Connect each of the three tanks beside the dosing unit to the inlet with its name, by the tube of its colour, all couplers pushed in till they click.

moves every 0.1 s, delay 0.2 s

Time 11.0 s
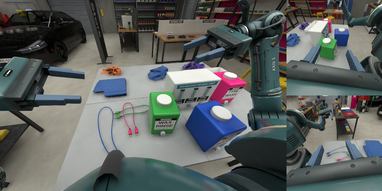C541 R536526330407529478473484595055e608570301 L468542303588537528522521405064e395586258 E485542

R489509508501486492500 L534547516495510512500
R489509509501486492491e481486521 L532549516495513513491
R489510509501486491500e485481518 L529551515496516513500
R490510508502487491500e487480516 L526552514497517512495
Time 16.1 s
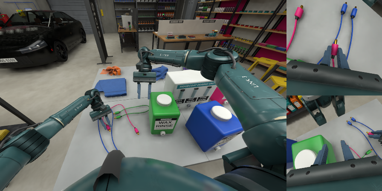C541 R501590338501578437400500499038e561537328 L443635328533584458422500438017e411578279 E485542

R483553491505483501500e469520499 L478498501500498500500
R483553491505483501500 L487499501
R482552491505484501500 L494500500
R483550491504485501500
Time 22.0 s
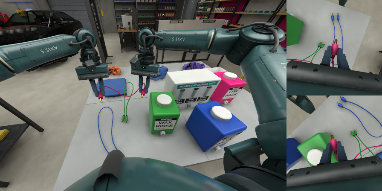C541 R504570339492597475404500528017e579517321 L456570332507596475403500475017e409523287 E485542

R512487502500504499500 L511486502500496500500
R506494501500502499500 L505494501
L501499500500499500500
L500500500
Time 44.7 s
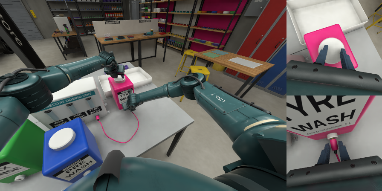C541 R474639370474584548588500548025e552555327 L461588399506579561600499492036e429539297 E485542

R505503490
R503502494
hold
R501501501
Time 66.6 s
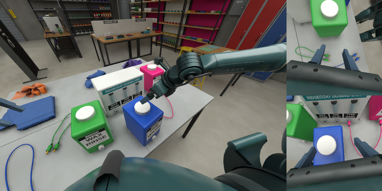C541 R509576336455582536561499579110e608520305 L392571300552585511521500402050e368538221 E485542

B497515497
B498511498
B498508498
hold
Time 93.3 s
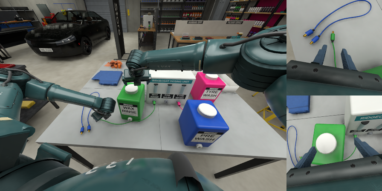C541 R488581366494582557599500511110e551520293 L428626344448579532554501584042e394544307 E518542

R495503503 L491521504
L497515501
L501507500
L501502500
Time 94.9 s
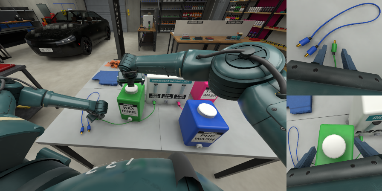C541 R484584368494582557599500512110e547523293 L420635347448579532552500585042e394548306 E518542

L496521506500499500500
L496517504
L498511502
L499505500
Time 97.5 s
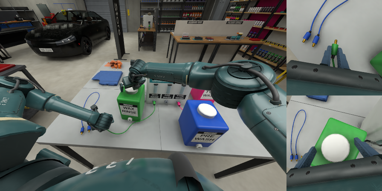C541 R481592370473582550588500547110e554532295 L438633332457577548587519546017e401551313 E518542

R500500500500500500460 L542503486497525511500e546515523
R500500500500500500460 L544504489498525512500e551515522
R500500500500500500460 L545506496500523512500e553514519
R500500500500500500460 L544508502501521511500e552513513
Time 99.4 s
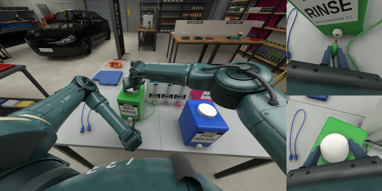C541 R482593370473582550588500547079e554532295 L476639333472567569585550486017e440560328 E518542

L501500507
L501499506
L501499506
hold
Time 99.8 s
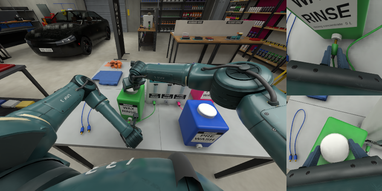C541 R482593370473582550588500547079e554532295 L477640336473567569585550486017e440559328 E518542

hold
L500500502
hold
R499500499
R499502499 L500500505
R499505498 L501500508
R499508496 L501500511
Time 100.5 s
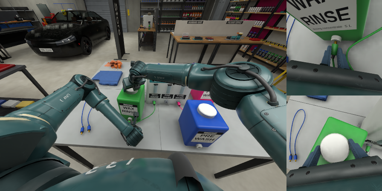C541 R482593370473582550588500547079e553532295 L477640337472567569585550485017e440559328 E518542

R498510494 L501501513
R498511491 L501501515
R497512489 L501501518
R497512488 L501502519
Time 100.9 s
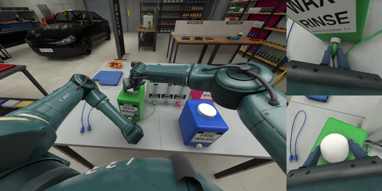C541 R482593371472580552588500547079e555532296 L478640339472567568585550485017e440558329 E518542

R497512487 L501502520
hold
hold
hold
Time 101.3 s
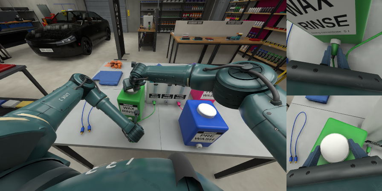C541 R482593370472580554589500546079e555532296 L478640340471568567585551485017e440558329 E518542

R498509491 L501501513
R499506494 L500500507
R499503495 L500500503
R500501497497499498531 L500499499503501499519
R500500498 L500499498
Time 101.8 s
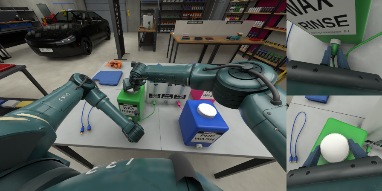C541 R482592370472581552589500546079e555531295 L478640339472568568585550485017e439558328 E518542

hold
hold
hold
hold
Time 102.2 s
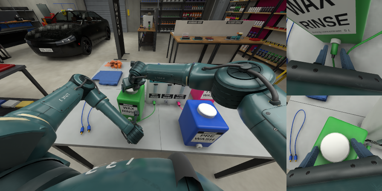C541 R482592369473582551588500547102e554532295 L478639339472567569585550486036e439558328 E518542

hold
hold
R501493498
R504484496
R513474490
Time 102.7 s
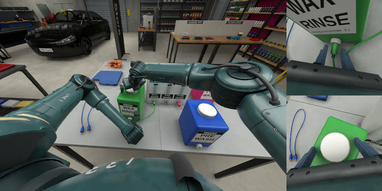C541 R482592369473582550588500547110e554531295 L478639339473567569585550485036e439558328 E518542

R523471483500499500487 L500499500
R534477477500495500500 L503493497
R542486473499490500480 L507485493e505492503
R546491470499484501500 L513473488499502500500e507486504
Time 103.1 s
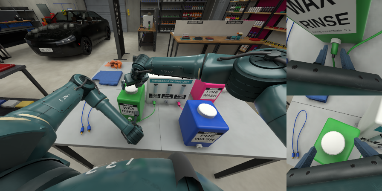C541 R488582364473582550588500548101e567522293 L478639339473567569585550485036e439558328 E518542

R547492468500479501487 L516465486497505500500e505481504
R546493468500477500500 L516470487492512500500e495476503
R547494468500477500487 L513480492487519501500e483472501
R547493468500477500500 L511487496484523502500e477468499
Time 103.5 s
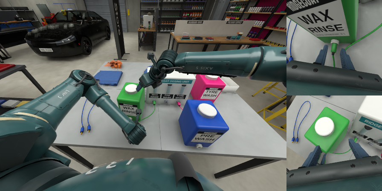C541 R507577352461582543574500567075e593521285 L483627334476569569584549479036e440550330 E518542

R546493468500477500486 L510490497484524503500
R547493468499476500500 L509491497484524505500
R548493468499476501495 L508491497485525506500
R548493468499477501500 L508490498486525507500
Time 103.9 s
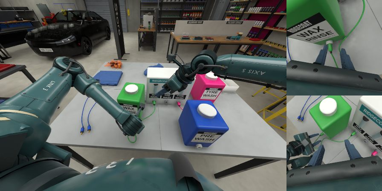C541 R527574339450581529549499587052e613527272 L488622332495583556570543443036e431538329 E518542

R548493468500477500500 L509489498488526508500e488482495
R546493469500478500500 L509489500490526507500e487488495
R544494470499480500500 L509489501490527506500e490488495
R538495475499486500500 L509488501491528505500e492487495
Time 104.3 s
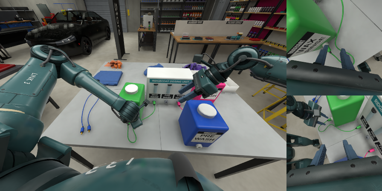C541 R546571326443581511518499598050e625532259 L492618331504592540540535415036e425531327 E518542

R531496480499491500500 L510486500492529503500e492485494
R521497487 L507486497493529501500e487489493
R513498492500498500500 L505486495492528498500e482492491
L501487490491527495500
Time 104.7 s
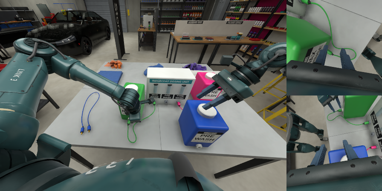C541 R561568317441581500500500600050e629534250 L496612331513596525502525403036e421525324 E518542

R502501499 L497490486490526493500
L493493482489526490500
L492496481487524488500
R500500500 L491497481485522488500
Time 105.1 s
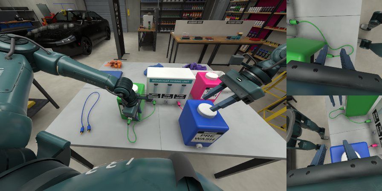C541 R564568316441581500499500600050e630534249 L496607326527596505466514407036e410526319 E518542

L491496483484519488500
L491495488484515489500
L493494494486511491500
L497495501491507494500
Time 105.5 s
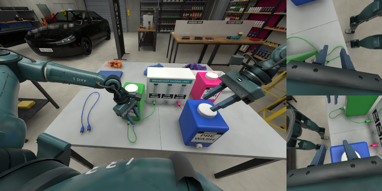C541 R564568316441581500499500600050e630534249 L492605319541588475443504418036e401533313 E518542

L500496506496504496500
L501498505
hold
hold
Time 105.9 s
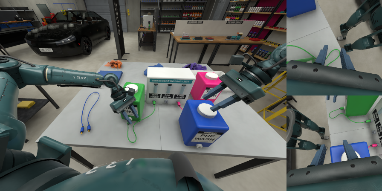C541 R564568316441581500499500600050e630534249 L491603320546581463436501423036e400535313 E518542

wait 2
L500501501
hold
L499501500
hold
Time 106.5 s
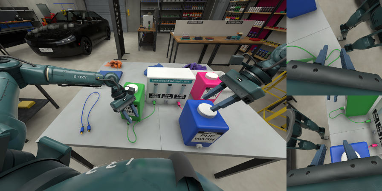C541 R564568316441581500499500600050e630534249 L491603320546581463436501423036e401535313 E518542

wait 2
B500501501
B501505506
L500500500499500500500 B502510512
B504515519
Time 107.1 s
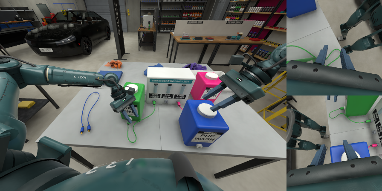C541 R564568316441581500499500600050e629534250 L491603320545581463436501423036e400535313 E518542

B505519525
B505524531
B506528536
B506531541
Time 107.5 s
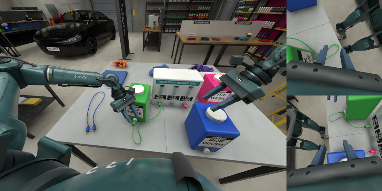C541 R564568316441581500499500600050e628534251 L491603320545581462436500423036e398535313 E518542

B507533544
B507536547
L500500500 B508538550
B508539551
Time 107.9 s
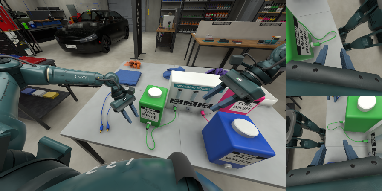C541 R564568316441581500499500600050e627534252 L491603320545581462436500423036e397535313 E518542

B508540552
B508539551
B507537549
B507535546
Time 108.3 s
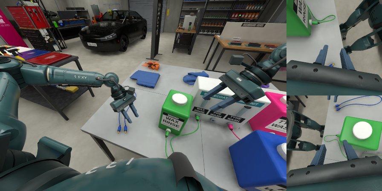C541 R564568316441581499499500600050e628534252 L491603320546580462436500423036e397535312 E518542

B507534543
B506530539
B505527535
B505523530
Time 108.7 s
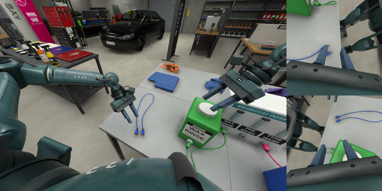C541 R564568316442581499499500600050e628534251 L491603320546580462436500423036e398536312 E518542

B504518523
B503513518
B502508511
B501503505
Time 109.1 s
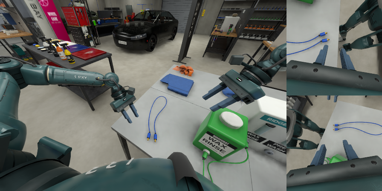C542 R564568316442581499499500600050e630534250 L491603320546580462436500423036e400536313 E518542

hold
hold
hold
hold
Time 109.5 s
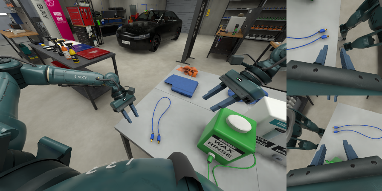C541 R564568316441581500499500600050e630534249 L491603320545581462436500423036e400536313 E518542

L506506500500502500500
L512513499500506500500
L517520499499514500500
L520523499499521500503
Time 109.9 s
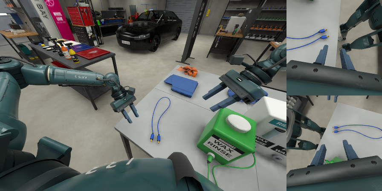C541 R564568316441581500499500600050e630534249 L492605320545580461434500425036e404536316 E518542

L522526498499527499500
L522527498500529499500
L522528498499529500500
L522527498499529500500e558516515
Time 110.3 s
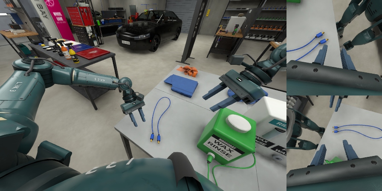C541 R564568316442581500499500600050e630534249 L500615320530580448414500449039e422543326 E518542

L521527499499529500500
L520526500500527500500
L519523500500523500500
L517520500500518499500
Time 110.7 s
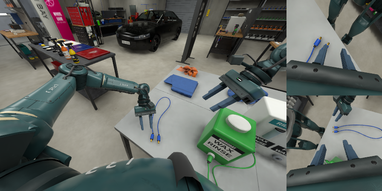C541 R564568316442581500499500600050e630534249 L509626319506579439401499489039e446551330 E518542

L513515500500511500500
L509511500
L504505500501501500500
L501502500
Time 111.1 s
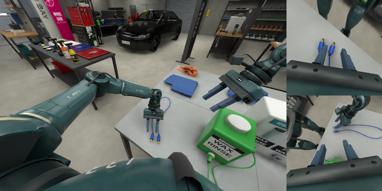C541 R564568316442581500499500600050e630534249 L516634319492578438401500512039e459556329 E518542

hold
hold
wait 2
L500499500
hold
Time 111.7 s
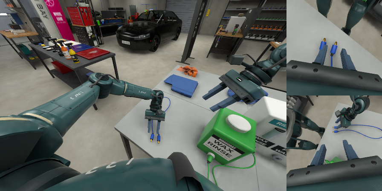C541 R564568316441581500499500600050e630534249 L516635319492579439401500512039e459557329 E518542

hold
hold
L500507499499500500494
L499515498
L499520496
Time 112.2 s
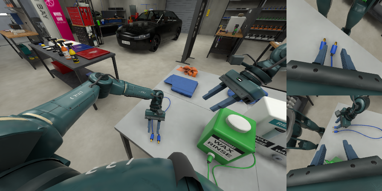C541 R564568316441581500499500600050e630534249 L516635319492579439401500512039e459557329 E518542

L499521496
L499516497
L499511498
L500505499
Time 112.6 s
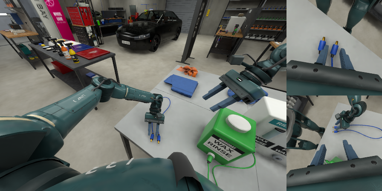C541 R564568316441581500499500600050e630534249 L516643318492578438401500512033e461562327 E518542

hold
hold
L500500500500501500467
hold
hold
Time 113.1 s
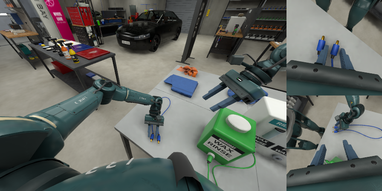C541 R564568316441581500499500600050e630534249 L516645317492578438401500512033e461563327 E518542

hold
hold
hold
hold
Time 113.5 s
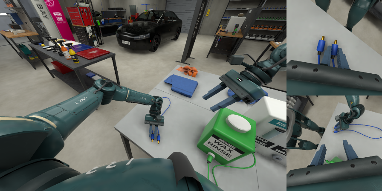C541 R564568316441581500499500600050e630534249 L516645317492578438401500513017e461563327 E518542

hold
R496507501500499500500 L499493501
R491516501500497500497 L496485504
R483528501500491500500 L485481515
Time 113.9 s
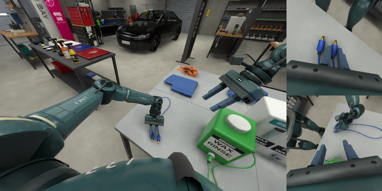C541 R563569316441581499499500600050e630534249 L516644318492578438401500513017e461562327 E518542

R478536501500484500500 L474483527500499500500
R475542501500477501500 L465488536e478488504
R475544500500473501495 L462492539500499500500e482491503
R475546500500471501500 L461494539500499500500
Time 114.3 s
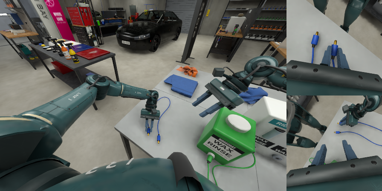C541 R555583316442581487478500598047e626540258 L506637327493579439401500512017e454557329 E518542

R475545500500471500500 L463494538
R475545500499471500500 L468495532501499500500
R476545500499471501500e461520534 L474496526
R477545501500472501500 L483497517
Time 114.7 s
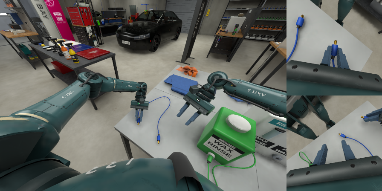C541 R544602316452580464440500580042e613550273 L491635342494579439401501510017e448556329 E518542

R477545502500472500497 L490498511
R477544502500472500497 L496500505
R478541502500474500500
R482536502500481500500 L500500499
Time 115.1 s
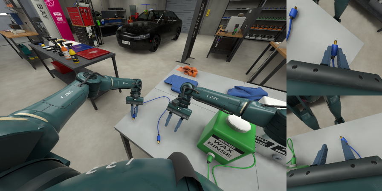C541 R534620316470579446413500549039e593559285 L486634348494579439401500510017e447556329 E518542

R485530502500488500500
R489521502501494500500
R493513501
R497506501
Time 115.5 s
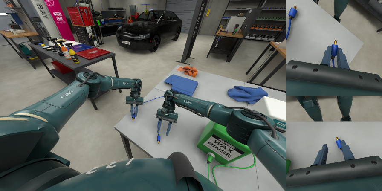C541 R527633317481579441405500530039e577565289 L486634348494579439401500510017e447556329 E518542

R499502501500500500500 L500500500
hold
R500500500
R500501500
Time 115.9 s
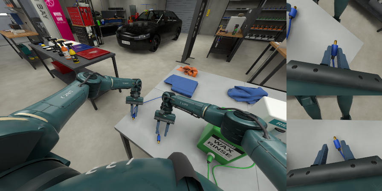C541 R527635317481579441405500530039e575566289 L486634348494579439401500510017e447556329 E518542

R498507499500499500500
R495514499
R493518498500498500500
R494519497
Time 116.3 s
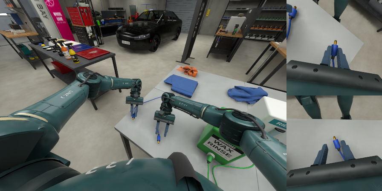C541 R526638317482579441404500529039e573568289 L486634348494579439401500510017e447556329 E518542

R496516497
R499511498
R500505499
hold
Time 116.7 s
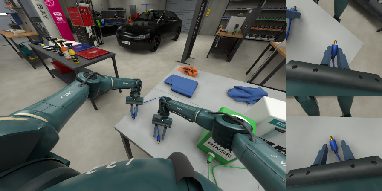C541 R524644316483579441404500528039e569571289 L486634348494579439401500510017e447556329 E518542

hold
R500500500500500500461
hold
hold
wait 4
